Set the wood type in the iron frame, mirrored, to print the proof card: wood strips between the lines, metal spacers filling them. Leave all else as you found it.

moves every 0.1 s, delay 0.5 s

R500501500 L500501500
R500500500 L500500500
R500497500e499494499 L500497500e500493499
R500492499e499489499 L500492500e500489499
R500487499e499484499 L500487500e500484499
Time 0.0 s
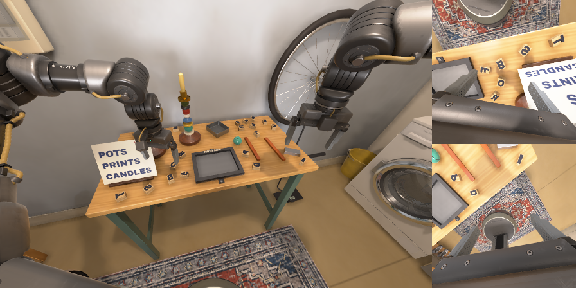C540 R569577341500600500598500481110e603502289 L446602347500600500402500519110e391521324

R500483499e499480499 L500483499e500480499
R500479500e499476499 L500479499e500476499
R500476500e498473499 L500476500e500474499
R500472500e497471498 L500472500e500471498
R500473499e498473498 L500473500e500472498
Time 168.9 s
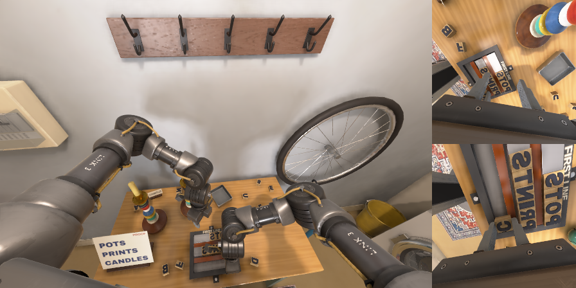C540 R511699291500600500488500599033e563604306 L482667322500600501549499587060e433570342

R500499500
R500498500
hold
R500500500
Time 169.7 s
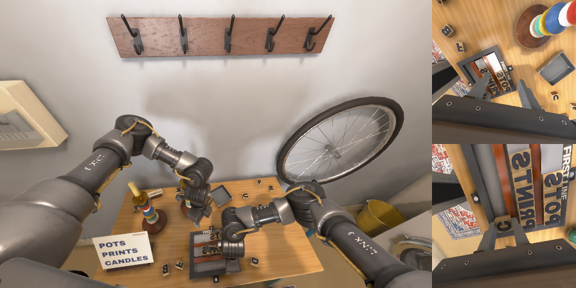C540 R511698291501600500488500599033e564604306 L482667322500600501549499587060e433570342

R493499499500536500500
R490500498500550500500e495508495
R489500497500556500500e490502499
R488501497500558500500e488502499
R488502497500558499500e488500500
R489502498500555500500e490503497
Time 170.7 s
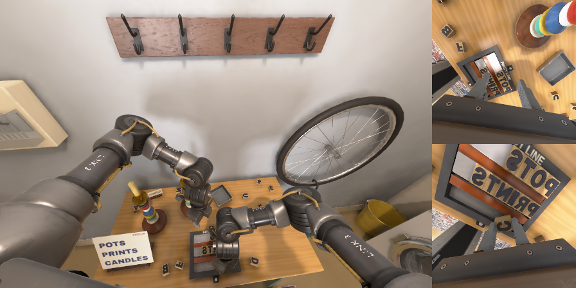C540 R505697290500600499577500563033e560607304 L482667322500600500549499587060e433570342

hold
R500501500
hold
hold
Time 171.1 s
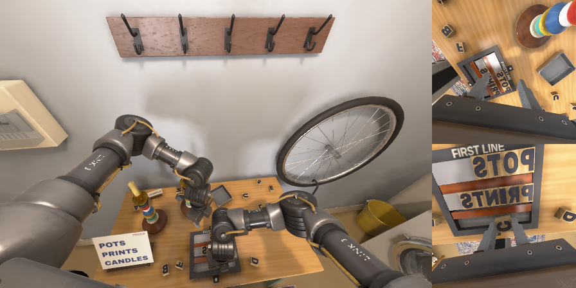C540 R502697289500600499599500516033e558611301 L482667322500600501549499587060e433570342

R500502500
R500505499
R500507499500501500500
R500507499
R500507500
R500507502
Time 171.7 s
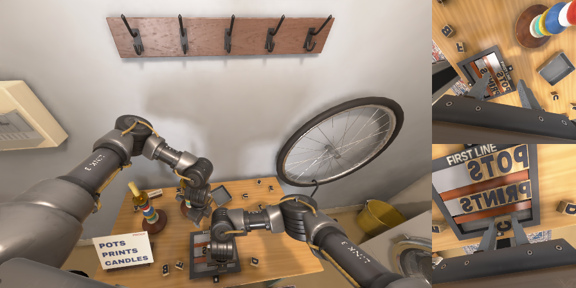C540 R502698289500600499599500512033e558612300 L482668322500600501549499587060e433570342

R500505504
R499503505
R499501505
R499501504
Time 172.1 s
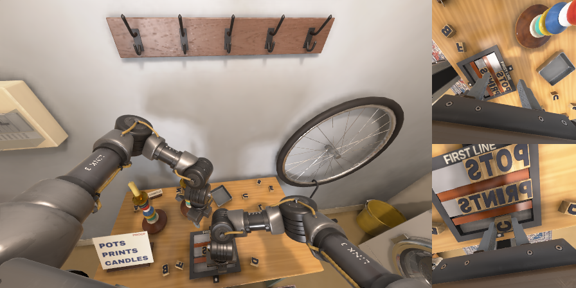C540 R502700289500600499599500511033e558613299 L482668322500600501549499587060e433570342

hold
hold
hold
R499501501
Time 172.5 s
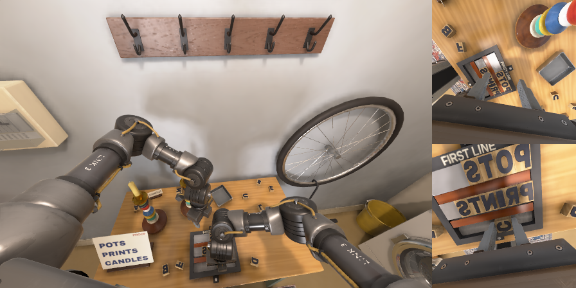C540 R502701290500600499599500511033e558613299 L482668322500600501549499587060e433570342

R499502502501499501500
hold
R499501503
hold
hold
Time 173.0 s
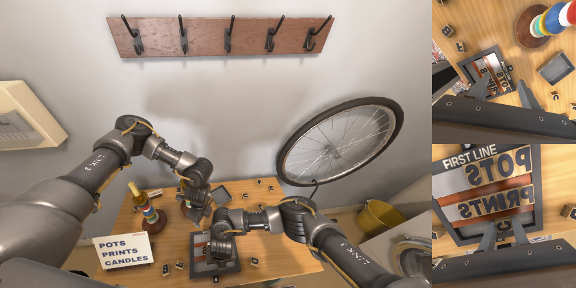C540 R502701291500600499599500511033e558613300 L482668322500600501549499587060e433570342

R499501501
R499499499501501500500
R500495499
R501491499500499500500
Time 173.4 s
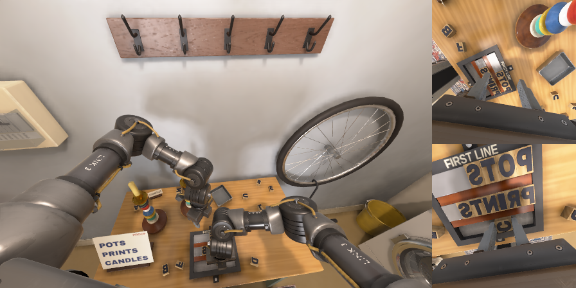C540 R501701291500600499599500512033e558613300 L482668322500600501549499587060e432570342

R503492500500495500500
R505495500500487499500
R509499500500471499500
R511500501499456500500e506484511
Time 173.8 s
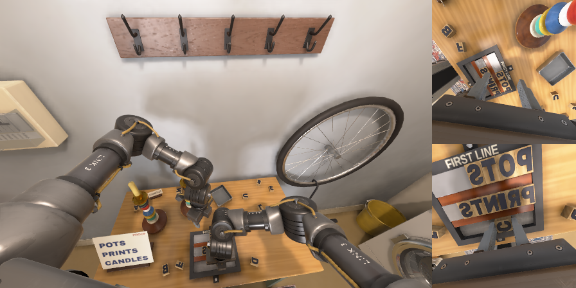C540 R501700291500600500599500511033e558613300 L482668322500600500549499587060e433570342

R514502502499446500500e507481513
R515502502500443500500e507480513
R515502501500442500500e506481511
R513501501500445500500e505482510
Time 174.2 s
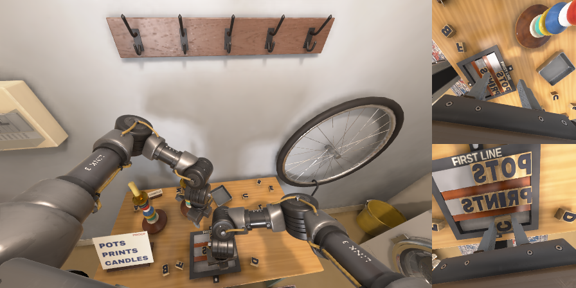C540 R503697291500600500595500530033e559610302 L482668322500600501549499587060e433570342

R511501501500453500500e503483509
R509501501500462500500
R507501501500474500500
R504502500500483500500
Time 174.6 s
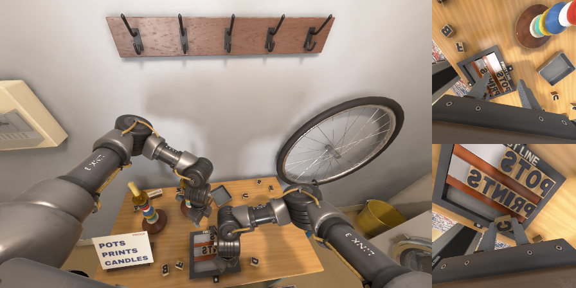C540 R509697291500600500549500587033e562603306 L482667321500600500549499587060e433570342

R502501500500491500500
hold
R500501500
hold
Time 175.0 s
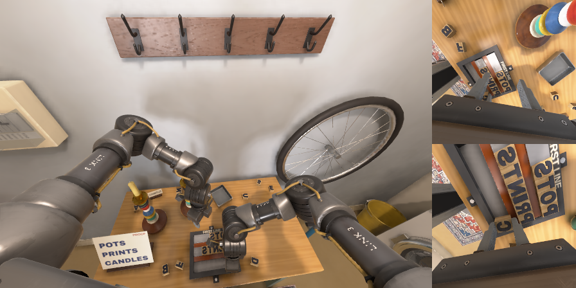C540 R513697292501600500496500600033e563599308 L482667322500600501549499587060e433570342

hold
R500501499
R501501498500501500500
R501502497
R501504498
R500505499
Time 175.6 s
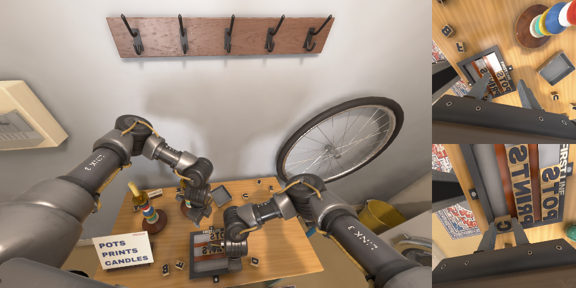C540 R513698292501600500488500599033e563598308 L482667322500600501549499587060e433570342

R500506500
R500507500
R501508500
R502507501
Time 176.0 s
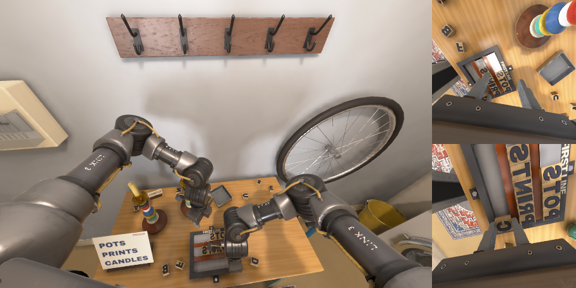C540 R513698291501600500489500599033e563599308 L482667322500600501549499587060e433570342

R503506502
R503504502
R503503501
R502503501
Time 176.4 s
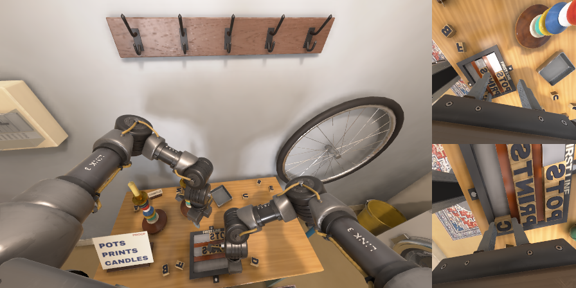C540 R514700291501600500489500599033e563600307 L482667322500600501549499587060e433570342

R501503501
R501503501
hold
hold
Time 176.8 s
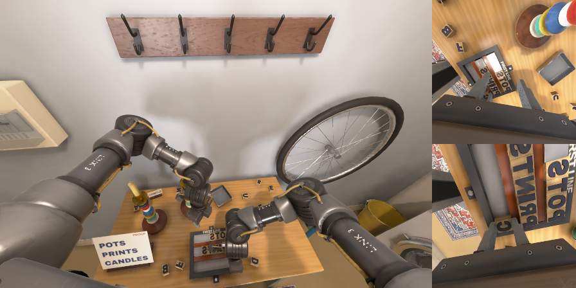C540 R514702292500600500489500599033e564601307 L482667322500600501549499587060e433570342

R501502501500500500510 L496496499500505500492
R501502501500500500508 L490490499500511501500
L479483500500521501500
R500500501 L470480501500529502500
R500492500 L462479505501534501500
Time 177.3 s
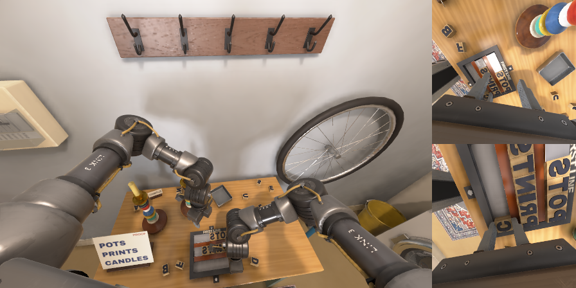C540 R515702292500600500489500599033e565601307 L482667322500600501549499587060e433570342

R502483501500501500500 L458481509501536501500
R514476505500503500500 L455483516501535501500e451474491
R529474509500505499519 L454487524501532501500e447478487
R546476515500507500500 L453491534501526501500e443482482
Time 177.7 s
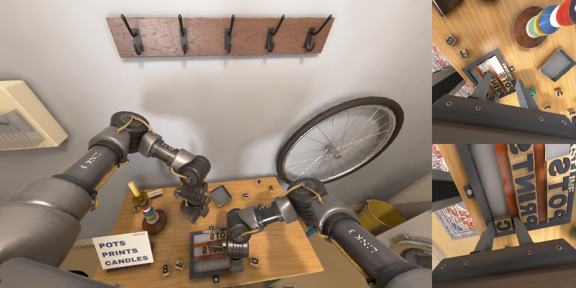C540 R515702292500600500489500599041e565601307 L476662321500600501565500576052e426564342

R557479518499509500500 L452497541501521500500e446487479
R561482520499511500500 L452503546501518500500e451493478
R559483519500510500500 L452508547502516500500e461497480
R552485516500509500500 L450515544501516500500
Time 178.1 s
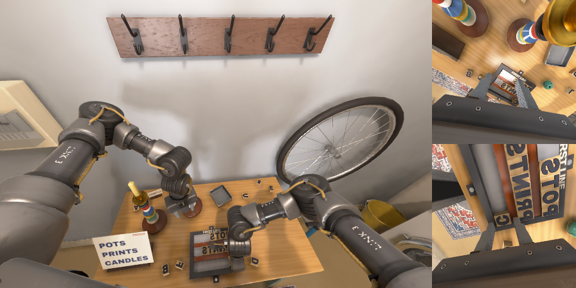C540 R519695293500600500492500600041e571595310 L460655326499600503593500537052e408556339

R543487514500507500500 L450519540501518500500e471509483
R532491510500505500500 L450524531502522500500e473518482
R524493507500504500500e520483494 L450528522502525500500
R516495505500503499500e512487497 L452531511502529500500e475517480
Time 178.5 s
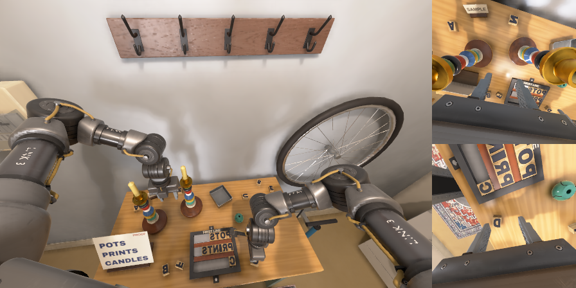C540 R540686300501600499504501600060e594585308 L440654342500600504600500510052e388553331

R510497504e507491498 L454532503502532500500e476517479
R505500502500501500500e504496499 L458533496502534499500e478517478
L460533493502534499500e480517480
R501501500 L463534490502533499500e483516481
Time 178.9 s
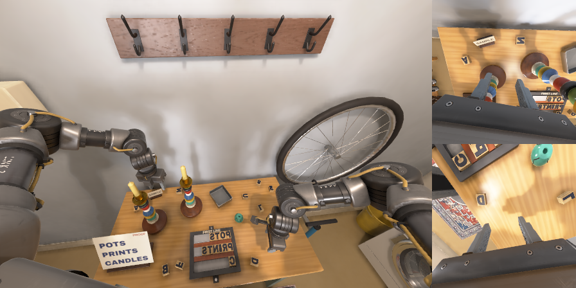C540 R556681305500600500513500599060e608578304 L420661356501600505599500484052e377559324

L465535488502533499500e486517483
L470534487501529499500e491517487
L476532488501524499500e494517490
L484526491501517499500e498512495
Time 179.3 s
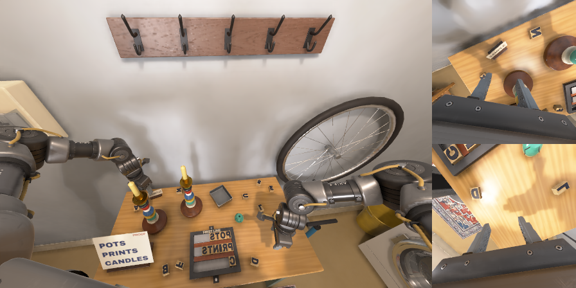C540 R560679307500600500516500599060e610577303 L403674357505600506583499444052e369566316

L490522494501511500500
L495516497500506500500
L498511498
L500507500500501500500
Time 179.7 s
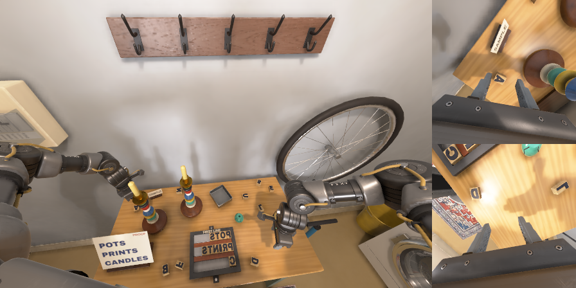C540 R560679307500600500516500599060e610577303 L390687353508600504552499415052e366574311

hold
hold
hold
L500507500
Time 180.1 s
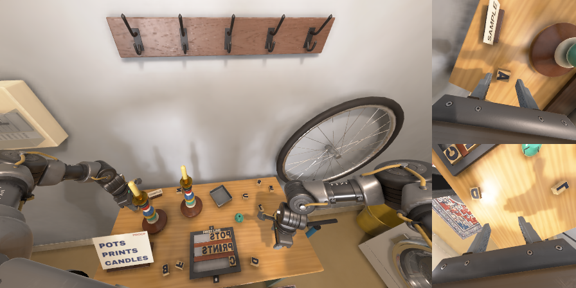C540 R560679307500600500516500599060e610577303 L386695350510599504540500408052e367578311

L500513500
L500517500
L499516501
L500513500
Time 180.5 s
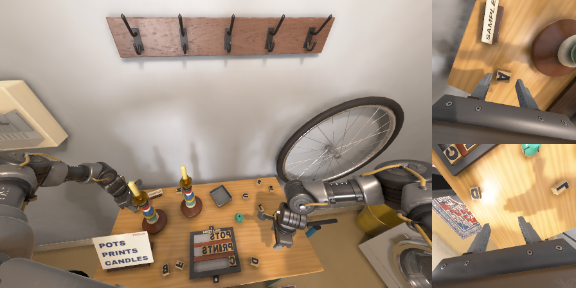C540 R560679307500600500516500599060e610577303 L386696350510599504539500408052e367578311

L500508500501500499500
hold
hold
hold
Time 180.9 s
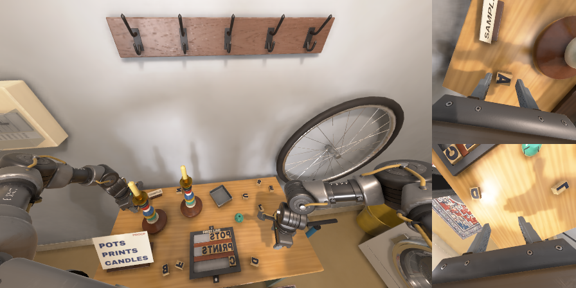C540 R560679307500600500516500599060e610577303 L386701350510599504539499408052e370582312

L500501501500500500460
L500502501500500500460
L500502500500500500460
hold
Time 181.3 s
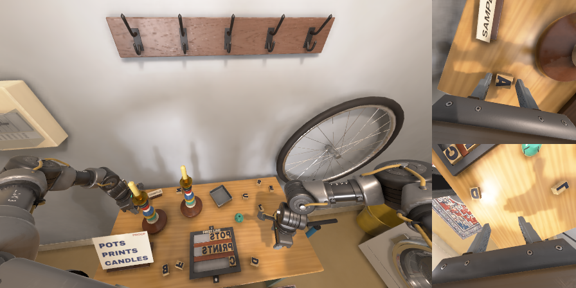C540 R560679307500600500516500599060e610577303 L386703350510599504539500408052e370584312

L500501500500500501462
hold
L500501500500500500500
hold
hold
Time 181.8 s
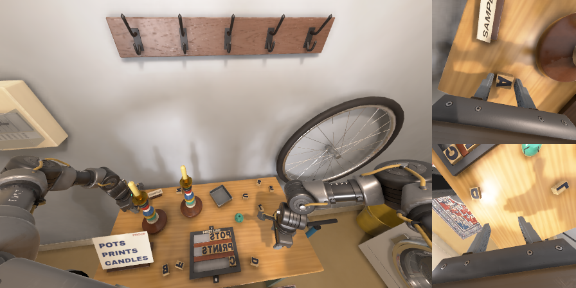C540 R560679307500600500516500599060e610577303 L386703351510599504539500408034e370584312

hold
hold
hold
L501491500500499500500
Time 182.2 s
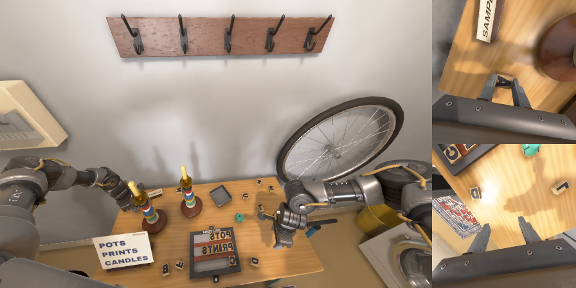C540 R560679307500600500516500599060e610577303 L385703351510599504539500408033e370584312

L503479502500498500500
L511463506500492500500
L519454510499485500500
L527448513499479500500
L531449513499476500500
L534450512500474500500
